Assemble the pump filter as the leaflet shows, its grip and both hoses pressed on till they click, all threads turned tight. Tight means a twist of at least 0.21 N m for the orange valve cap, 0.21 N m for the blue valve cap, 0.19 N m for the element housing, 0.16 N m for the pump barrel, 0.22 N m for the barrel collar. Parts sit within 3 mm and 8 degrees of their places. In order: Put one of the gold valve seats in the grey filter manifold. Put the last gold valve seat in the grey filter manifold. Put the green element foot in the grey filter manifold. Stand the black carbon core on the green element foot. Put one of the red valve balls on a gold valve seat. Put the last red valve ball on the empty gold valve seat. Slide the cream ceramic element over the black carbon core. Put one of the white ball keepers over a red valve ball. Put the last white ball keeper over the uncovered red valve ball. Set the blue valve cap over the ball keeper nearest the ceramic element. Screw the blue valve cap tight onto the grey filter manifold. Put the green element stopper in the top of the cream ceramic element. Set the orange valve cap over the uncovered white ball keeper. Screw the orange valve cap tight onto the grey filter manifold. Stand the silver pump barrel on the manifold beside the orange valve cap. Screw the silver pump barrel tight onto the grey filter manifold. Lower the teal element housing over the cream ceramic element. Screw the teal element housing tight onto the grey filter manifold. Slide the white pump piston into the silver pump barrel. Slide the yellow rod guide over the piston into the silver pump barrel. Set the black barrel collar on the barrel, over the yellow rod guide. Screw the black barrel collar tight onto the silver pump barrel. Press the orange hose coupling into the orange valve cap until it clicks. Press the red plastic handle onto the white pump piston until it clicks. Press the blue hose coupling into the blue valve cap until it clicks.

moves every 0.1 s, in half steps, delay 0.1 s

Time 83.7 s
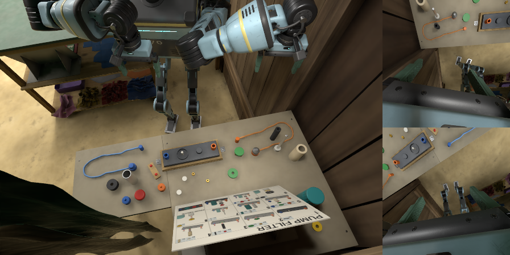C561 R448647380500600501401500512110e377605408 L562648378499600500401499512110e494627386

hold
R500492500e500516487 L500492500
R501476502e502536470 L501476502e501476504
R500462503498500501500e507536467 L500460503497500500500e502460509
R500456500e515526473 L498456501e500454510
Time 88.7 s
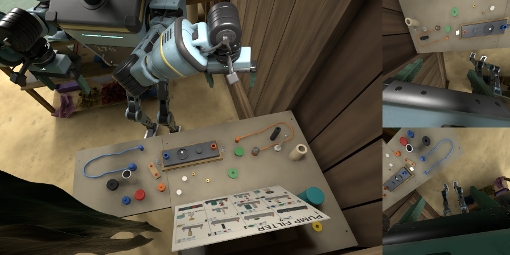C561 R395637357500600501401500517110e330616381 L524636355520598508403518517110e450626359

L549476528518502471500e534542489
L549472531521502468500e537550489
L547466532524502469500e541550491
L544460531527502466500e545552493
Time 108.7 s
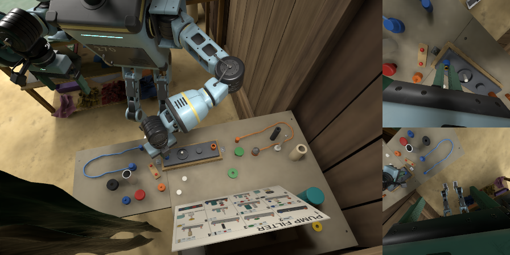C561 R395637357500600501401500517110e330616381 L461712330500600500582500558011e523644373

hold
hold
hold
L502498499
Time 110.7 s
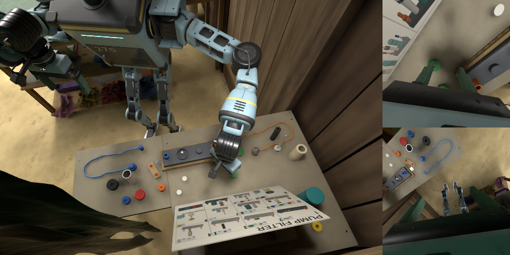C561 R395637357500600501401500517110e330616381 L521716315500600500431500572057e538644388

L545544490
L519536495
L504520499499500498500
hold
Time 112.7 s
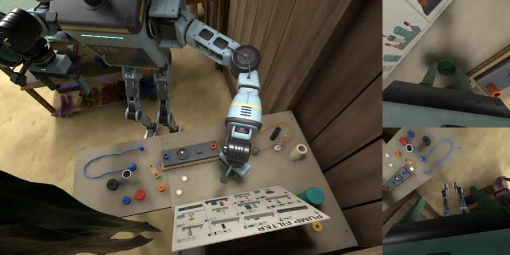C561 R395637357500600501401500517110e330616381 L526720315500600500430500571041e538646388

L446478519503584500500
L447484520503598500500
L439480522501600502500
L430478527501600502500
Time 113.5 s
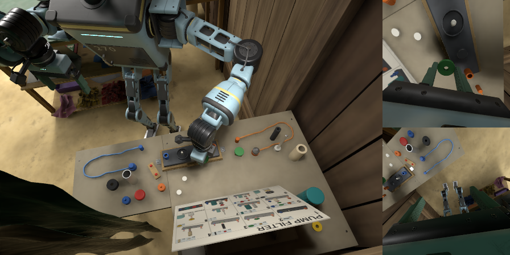C561 R395637357500600501401500517110e330616381 L497709325500600499549500587041e539642389

L447490520501596502500e489496486
L443492521500574500500e487498483
L439496522500546500500e485498481
L452506517500522500500
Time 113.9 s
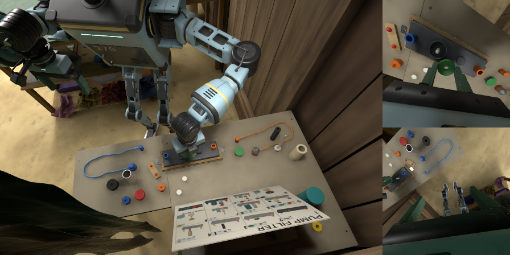C561 R395637357500600501401500517110e330616381 L485707330500600500593500537041e536641386

L470514510
L485514507
L495506504501500502500
hold
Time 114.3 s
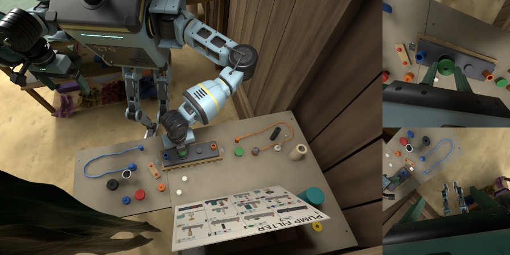C561 R395637357500600501401500517110e330616381 L477709333500600500596500528041e534642383

hold
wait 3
L500502497
L500506497
L500510500
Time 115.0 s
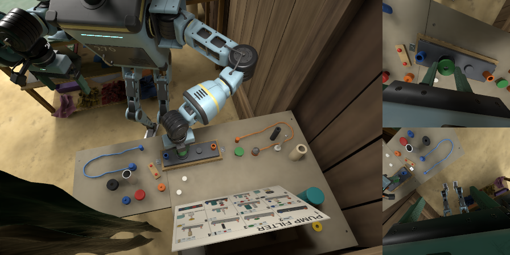C561 R395637357500600501401500517110e330616381 L477709333500600500596500528041e534642383

L498514501
L498520501
L500524500
L500522500
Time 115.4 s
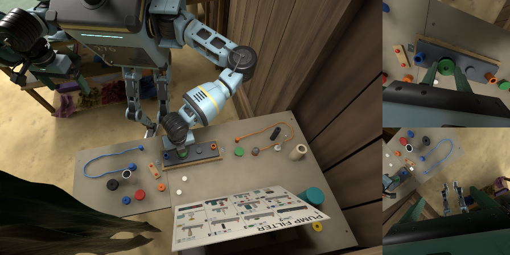C561 R395637357500600501401500517110e330616381 L477712333500600500596500528041e533643383

L500516500
L500508500
hold
hold
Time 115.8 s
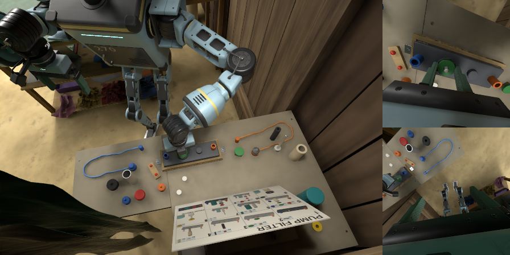C561 R395637357500600501401500517110e330616381 L477716333500600500596500528041e533645382

L500500500500500500511
L500500500500498500500
hold
hold
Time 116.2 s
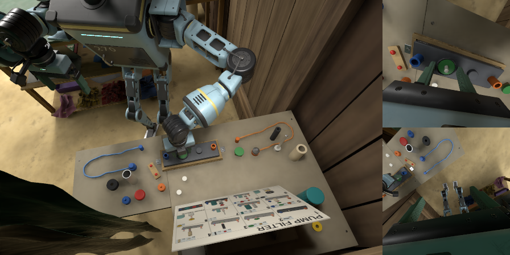C561 R395637357500600501401500517110e330616381 L477716333500600500596500529052e533645382

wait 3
L500498500
L503482500
L511464501
L540452507
L570448512500494500500
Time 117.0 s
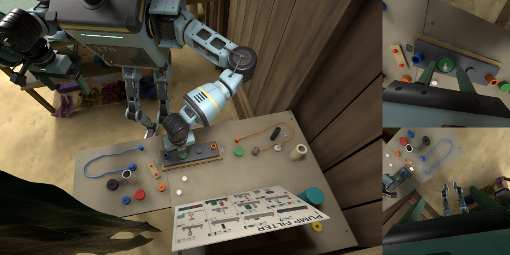C561 R395637357500600501401500517110e330616381 L478712333500600500596500529052e534643383

L579460514500462500500
L577476514500426500500
L583486516500408500500
L597488518500406500500
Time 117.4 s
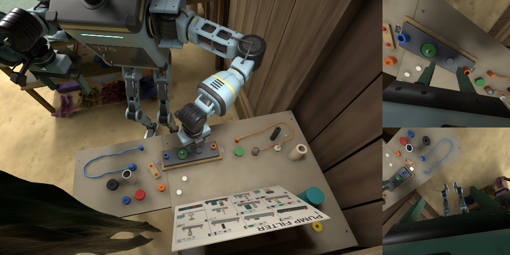C561 R395637357500600501401500517110e330616381 L494704336500600500584500554052e542641394

L611486520500408500500
L621486523500410500486
L626488522499412498500
L624488520499414498500
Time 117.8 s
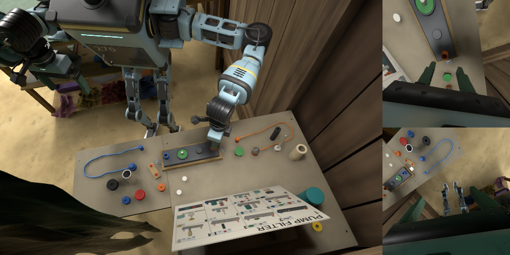C561 R395637357500600501401500517110e330616381 L517701340499600500530500595044e550640409

L623488521500414500500
L621488523500414500500
L618488522502410499500e507502532
L611490520502406499500e504504522
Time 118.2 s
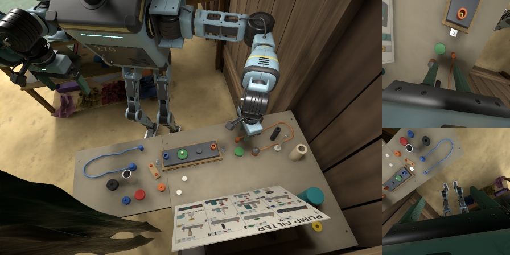C561 R395637357500600501401500517110e330616381 L544698345500600500466500594038e553639421

L591494516499404498500e504502512
L577498514499408498500e503500508
L577514514499442498500e503500500
L582526515502478499500e499502496
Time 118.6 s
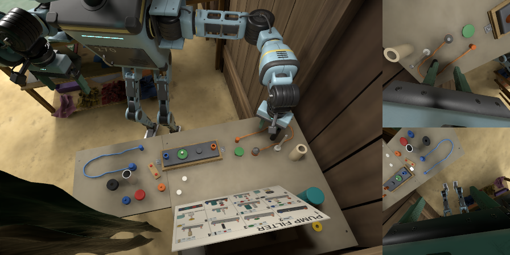C561 R395637357500600501401500517110e330616381 L565697349500600500413500549038e554639425

L559532510
L526534505499500498500
L507522499499500498500
hold
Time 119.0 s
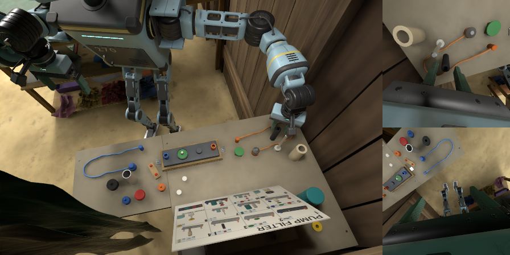C561 R395637357500600501401500517110e330616381 L577703351500600500408500540038e554640424

hold
hold
hold
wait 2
L502510506
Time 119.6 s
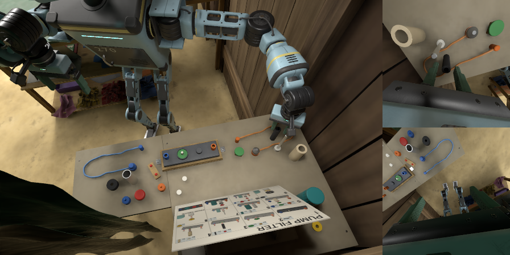C561 R395637357500600501401500517110e330616381 L577704351500600500408500540038e554640424

L503522510
L502530509
L500530503500500500478
L500520500
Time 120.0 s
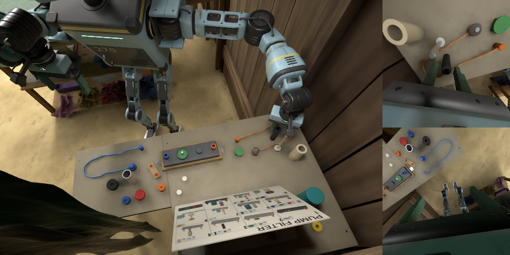C561 R395637357500600501401500517110e330616381 L578709353500600500408500540038e554640424

hold
hold
hold
hold
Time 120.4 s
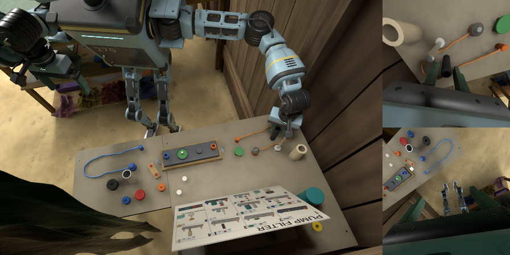C561 R395637357500600501401500517110e330616381 L578710353500600500408500539027e554640424

hold
hold
L499496498500500500493
L499482498500500500504
L493466498
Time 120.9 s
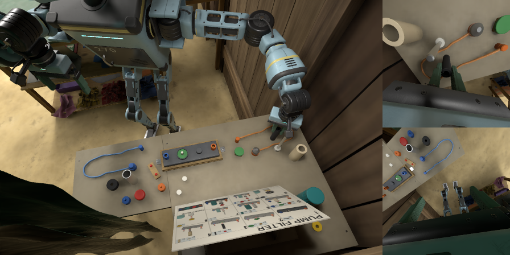C561 R395637357500600501401500517110e330616381 L577710353500600500408500539022e554640424

L468454494500498500500
L439448486500504500500
L422456484500530500500
L418472485501560502500
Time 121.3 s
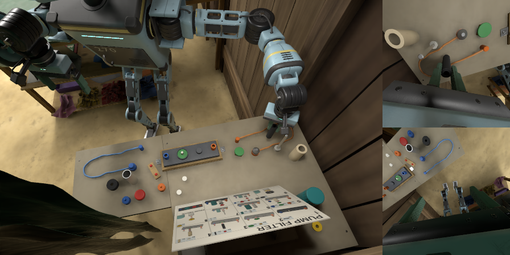C561 R395637357500600501401500517110e330616381 L568700351501600500410501543022e554639426

L408482483501578502500
L397484478501582502500
L389486477500578500500
L383486476500574500500
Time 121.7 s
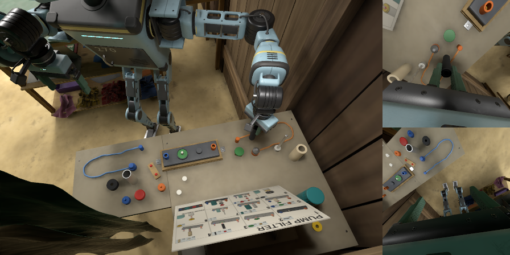C561 R395637357500600501401500517110e330616381 L548695347501600500447500585022e554639424

L382486478501572502500
L382488478501570502500
L383488476501570502500
L383486476500570500500e476500430
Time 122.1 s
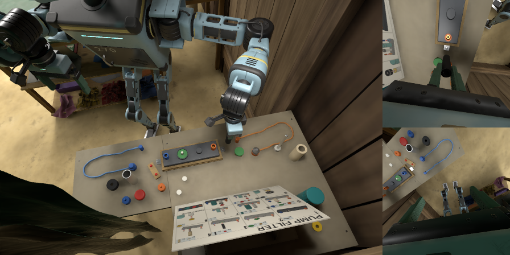C561 R395637357500600501401500517110e330616381 L522693342500600500499500600022e551640414

L383486476500572500500
L386486477500578500500
L398494480501586502500
L414496483501586502500
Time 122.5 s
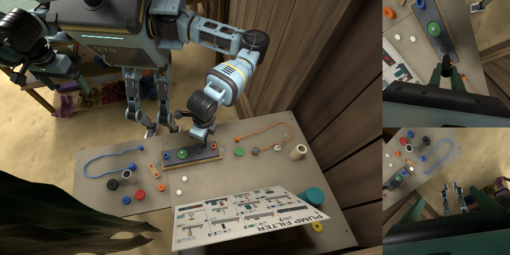C561 R395637357500600501401500517110e330616381 L497690337501600500553500585022e545640399

L417500484500558500500
L418506485500526500500e460498445
L440516488
L467520493
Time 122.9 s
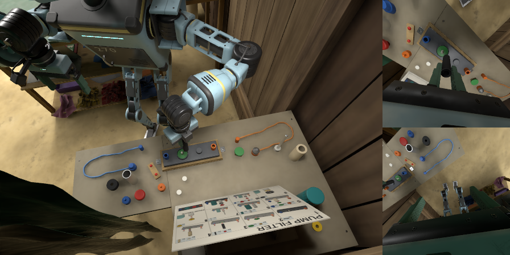C561 R395637357500600501401500517110e330616381 L480691333500600500580499560022e537641386

L488514497498500501500
hold
hold
hold
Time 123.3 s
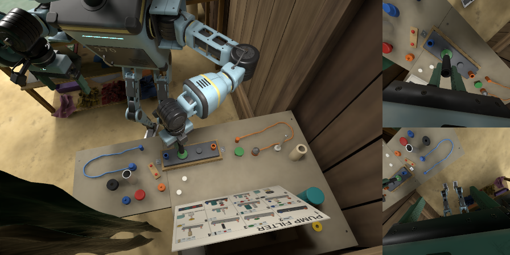C561 R395637357500600501401500517110e330616381 L477693332500600500580500560022e535641383

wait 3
L500508500
L500514500
L500518500
L500518500
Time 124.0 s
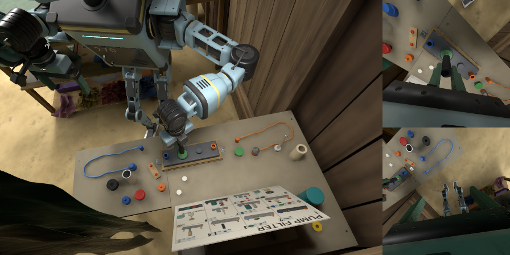C561 R395637357500600501401500517110e330616381 L477695333500600500580500560022e535642384

L500522500
L500522500
L500514500
hold
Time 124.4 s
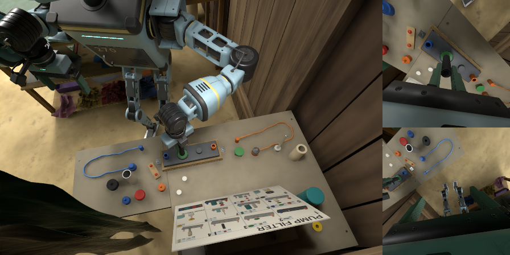C561 R395637357500600501401500517110e330616381 L477699333500600500580500560022e535644384

hold
L500500500500500500511
hold
hold
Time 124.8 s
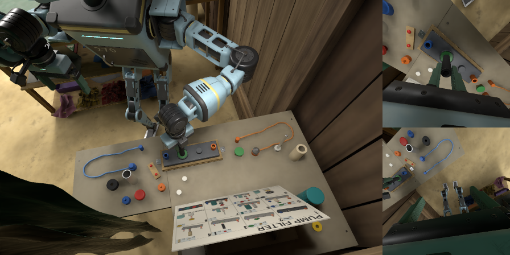C561 R395637357500600501401500517110e330616381 L477700332500600500580500560030e535644384

hold
L500496500
L500482500
L497462500500498500500
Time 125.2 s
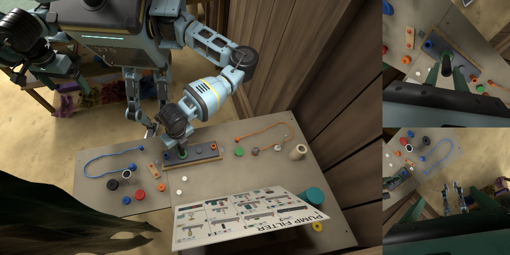C561 R395637357500600501401500517110e330616381 L477699332500600500580500560033e535644384

L492436496
L484420489500504500500
L471434479502528499500
L461462472502556499500
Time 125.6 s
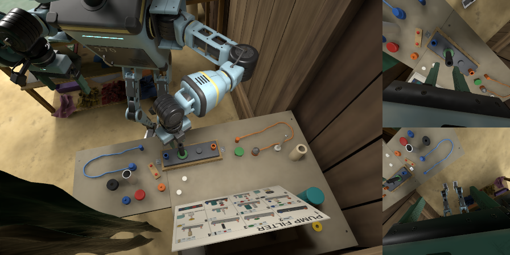C561 R395637357500600501401500517110e330616381 L475685331500600499582501558033e533640382

L458484472502578499500e463488465
L458494472500590500494
L454504470500596500500
L450512468502596499500
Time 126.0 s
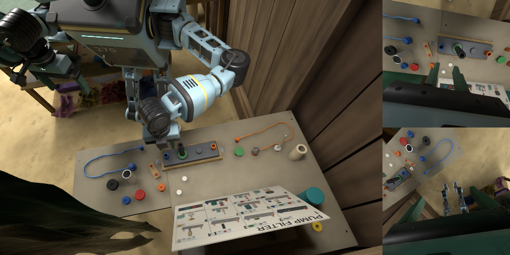C561 R395637357500600501401500517110e330616381 L466682325500600500600500502027e525638374

L453522468502596499500
L458532472500594500500
L462546474500582500500
L464562477500564500500
